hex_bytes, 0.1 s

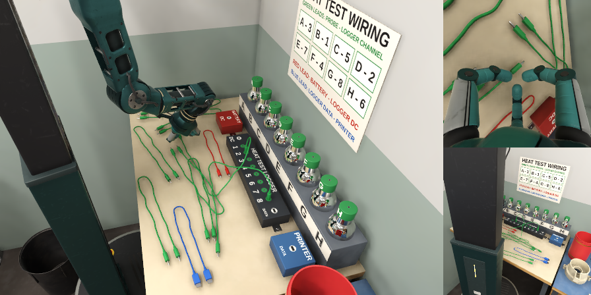R -149 761 967, -21 82 53, 65 -29 70, 20, tips 0 -18 137, 16 9 137, -16 9 136. Base. Camera 797, 1 65 76, 100 -1 0

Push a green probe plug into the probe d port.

814804852800800800DCD800800800800800800800800800800800800
